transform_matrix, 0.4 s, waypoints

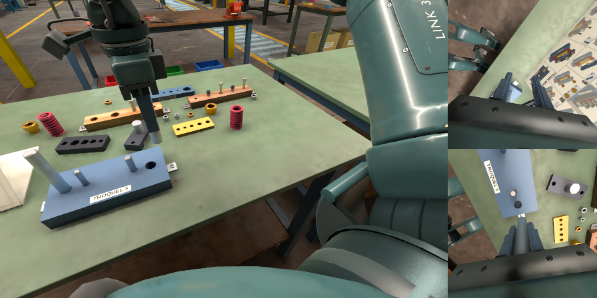R 418 -84 132, 0 -1 -100, 99 -14 0, 22. L 394 278 228, 0 0 -100, 94 34 0, 40. Base. Head -32 43. Camera 100 -43 333, 62 -39 -68, -53 -85 0
right matrix: 0.142 0.990 -0.003 0.418 0.990 -0.142 -0.014 -0.084 -0.014 -0.001 -1.000 0.132; gripper: 0.022
left matrix: -0.345 0.939 -0.001 0.394 0.939 0.345 -0.001 0.278 -0.001 -0.002 -1.000 0.228; gripper: 0.040
base: 0.000 0.000 0.000
head: -0.558 0.751

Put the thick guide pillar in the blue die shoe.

right matrix: 0.136 0.991 0.000 0.414 0.991 -0.136 -0.005 -0.058 -0.005 0.001 -1.000 0.094; gripper: 0.011
left matrix: -0.345 0.939 -0.002 0.389 0.939 0.345 0.004 0.355 0.005 -0.001 -1.000 0.203
